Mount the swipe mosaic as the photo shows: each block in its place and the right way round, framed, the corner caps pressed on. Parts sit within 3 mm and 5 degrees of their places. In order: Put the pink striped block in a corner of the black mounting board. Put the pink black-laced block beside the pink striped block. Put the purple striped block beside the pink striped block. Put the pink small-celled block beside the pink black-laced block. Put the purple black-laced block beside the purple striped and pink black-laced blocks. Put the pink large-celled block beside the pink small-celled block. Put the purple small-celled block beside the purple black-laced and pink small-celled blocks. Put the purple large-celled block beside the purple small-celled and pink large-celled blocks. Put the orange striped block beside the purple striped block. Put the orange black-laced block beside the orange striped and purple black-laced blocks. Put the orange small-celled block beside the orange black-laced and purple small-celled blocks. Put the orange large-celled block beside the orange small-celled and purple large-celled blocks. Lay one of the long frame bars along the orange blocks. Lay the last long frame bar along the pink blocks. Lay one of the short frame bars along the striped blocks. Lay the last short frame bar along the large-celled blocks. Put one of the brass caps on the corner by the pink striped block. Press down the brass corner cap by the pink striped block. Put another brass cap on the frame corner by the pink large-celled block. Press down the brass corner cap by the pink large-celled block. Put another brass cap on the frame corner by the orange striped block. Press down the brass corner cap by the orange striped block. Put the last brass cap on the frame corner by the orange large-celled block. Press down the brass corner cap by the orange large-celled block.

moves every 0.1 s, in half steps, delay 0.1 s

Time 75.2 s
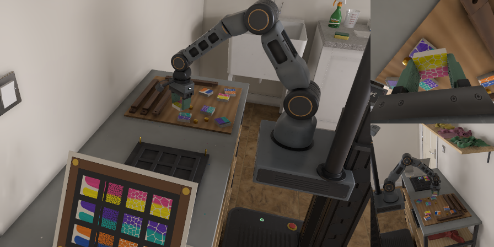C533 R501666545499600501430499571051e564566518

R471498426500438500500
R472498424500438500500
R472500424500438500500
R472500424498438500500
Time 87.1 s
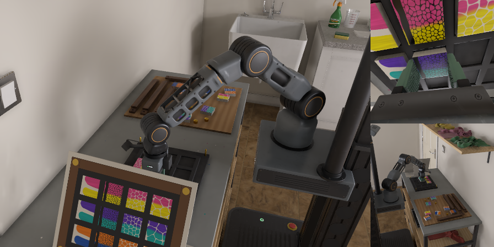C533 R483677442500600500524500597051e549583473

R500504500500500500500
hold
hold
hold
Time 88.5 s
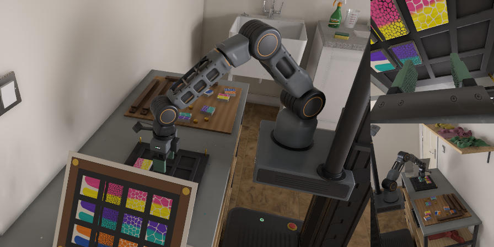C533 R490668458499600500534501594062e557572482

R546488599500534500500
R546492599502534498500
R546492599502534498500
R546494599500536500500
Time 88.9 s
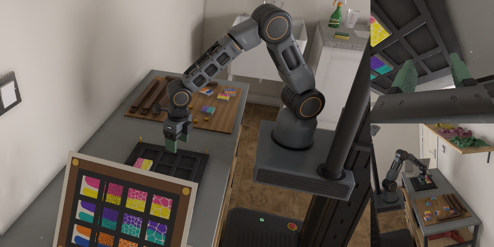C533 R500666479499600500556501583062e566563492

R546496599500536500500
R546496599500534498500
R546496599502534498500
R545498601502534500500
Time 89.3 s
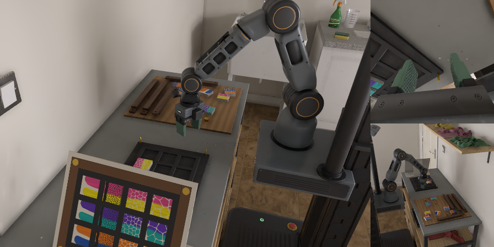C533 R510664500499600499576501565062e574558500

R545498601502534500500
R545500601500534498500
R544500598500534498500
R544502598502534500500
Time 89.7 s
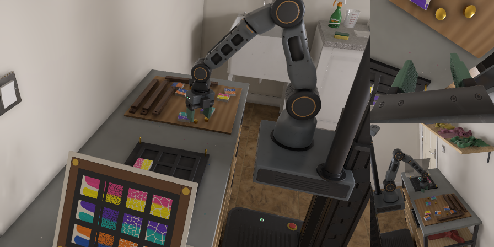C533 R520664522499600500590501544062e580556507

R546502599502534500500
R546502599502534500500
R543504600502534498500
R543506600500534498500
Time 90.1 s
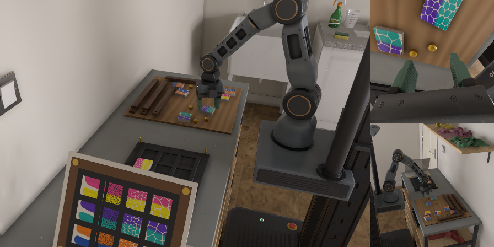C533 R530664544499600500598501519062e583556513

R545506601500534500500
R543508600502534500500
R545510603502534498500
R543512600502530498500
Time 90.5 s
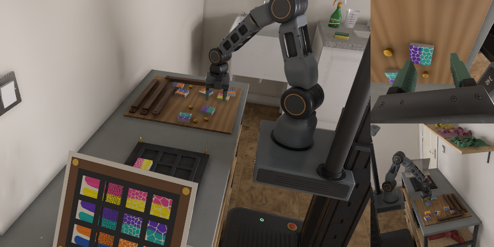C533 R540666565499600500600501493062e584558522

R542514594502524500500
R538516584500516500500
R528516566500510498500
R520514547
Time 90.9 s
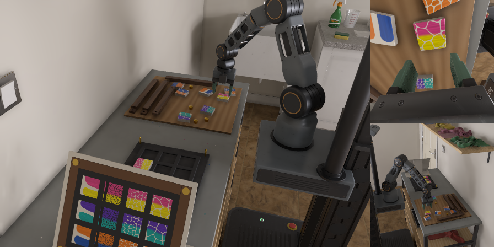C533 R549669585499600500597501475062e584562533

R509508525
hold
hold
R500500500
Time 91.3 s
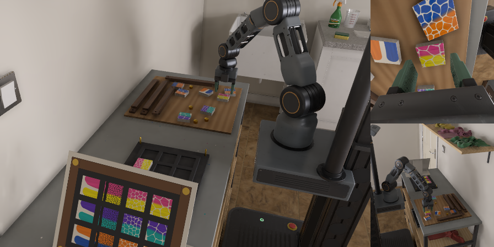C533 R552671592500600500596500473062e584564537

R500504500
R500520500
R498536500
R498536500
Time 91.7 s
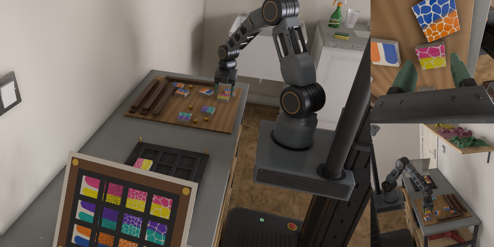C533 R552673592500600501596500473062e584565538

R500526500500500500460
R500516498500500502460
R500508500500500502460
R500502500500500500500
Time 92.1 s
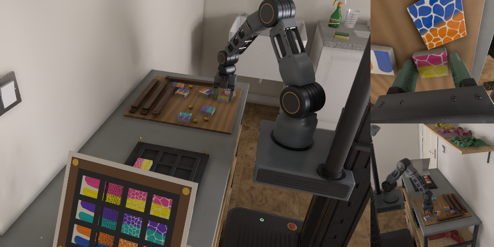C533 R551679592499600500596501473062e582568541

R500500500500500500460
R500500500500500500460
R500500500500500500490
R500500500500500500490
R500500500500500500490
hold
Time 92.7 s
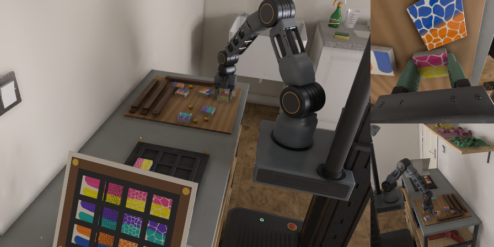C533 R552679592500600501596501473051e582568541

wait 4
R500480500
R497460496
R483454474500496500500
R466464449500490500500
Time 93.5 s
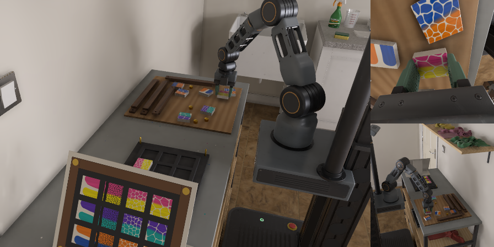C533 R551673591499600501596501474051e583566539

R450474431500480500500
R444480418500470500500
R442486416500464500500
R440488416498462500500
